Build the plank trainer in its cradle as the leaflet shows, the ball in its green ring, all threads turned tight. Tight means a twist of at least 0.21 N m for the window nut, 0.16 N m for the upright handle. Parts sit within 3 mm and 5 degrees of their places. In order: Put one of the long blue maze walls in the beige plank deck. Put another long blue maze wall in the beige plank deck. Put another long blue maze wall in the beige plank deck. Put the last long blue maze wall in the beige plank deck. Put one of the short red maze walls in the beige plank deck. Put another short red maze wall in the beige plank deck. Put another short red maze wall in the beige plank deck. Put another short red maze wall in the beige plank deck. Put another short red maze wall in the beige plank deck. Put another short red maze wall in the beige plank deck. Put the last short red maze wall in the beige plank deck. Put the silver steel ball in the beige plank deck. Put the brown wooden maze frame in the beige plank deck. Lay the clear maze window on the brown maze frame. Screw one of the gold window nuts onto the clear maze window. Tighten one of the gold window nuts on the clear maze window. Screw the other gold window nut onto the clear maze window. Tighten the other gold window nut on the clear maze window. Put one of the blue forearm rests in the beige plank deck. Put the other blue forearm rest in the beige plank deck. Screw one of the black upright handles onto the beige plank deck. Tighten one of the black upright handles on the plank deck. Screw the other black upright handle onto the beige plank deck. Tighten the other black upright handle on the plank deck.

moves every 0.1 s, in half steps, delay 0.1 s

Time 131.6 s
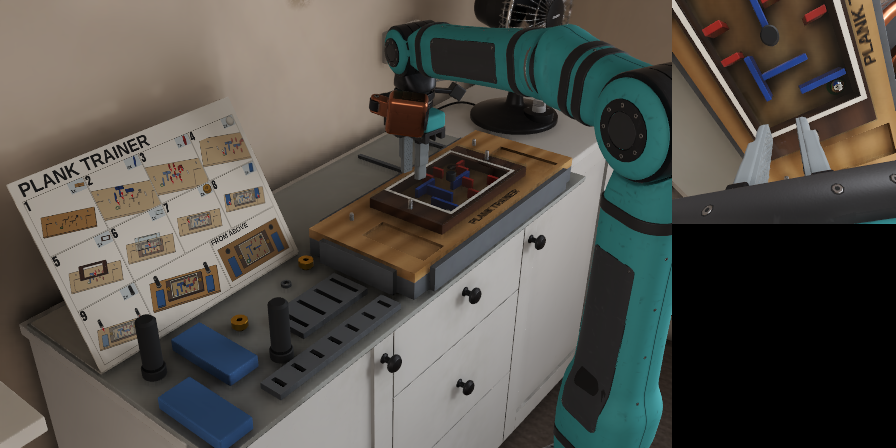C530 R530671578501600500557500418026

R390514425501538503500
R389514426501538503500
R389512426499536502500
R389514426499536502500
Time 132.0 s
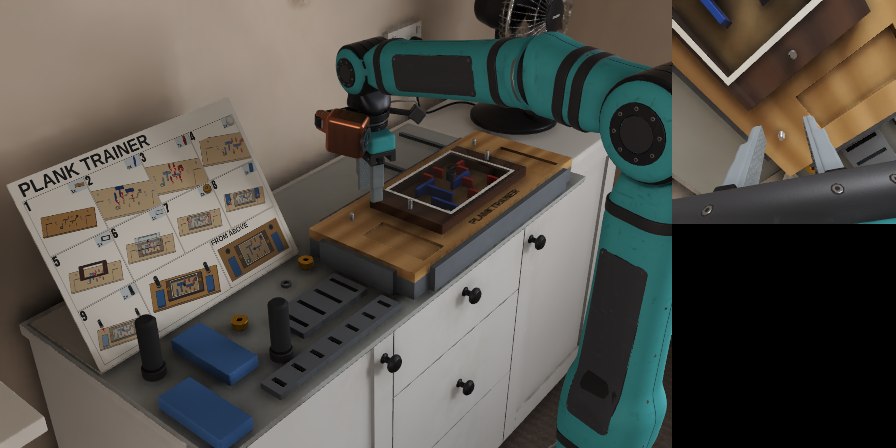C530 R510674564501600501536500407040

R390518428500536502500
R402538434499534504500
R418560446500528504500
R448574466500518502500
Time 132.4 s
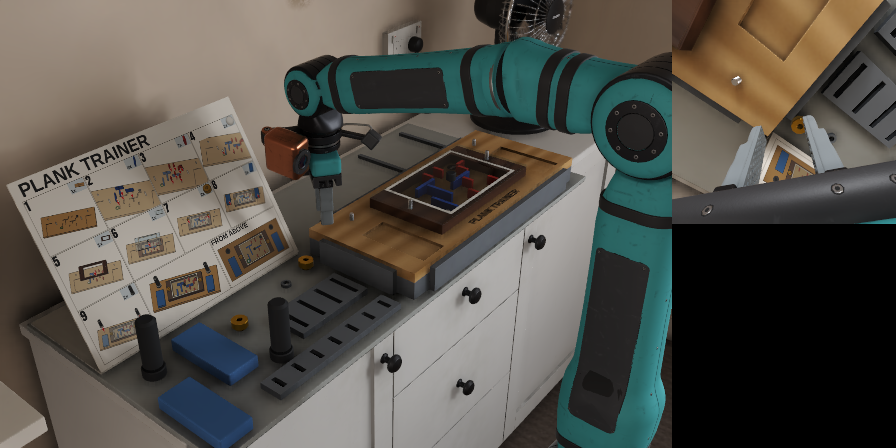C530 R491678552501600501515500401040

R475570483
R494548494498502502500
hold
hold
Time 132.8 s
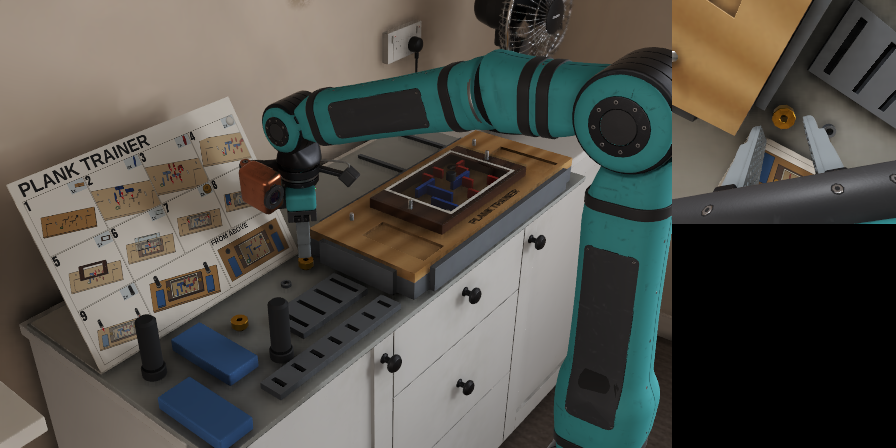C530 R484691547501600500507500400040

hold
hold
R502514500
R502528500
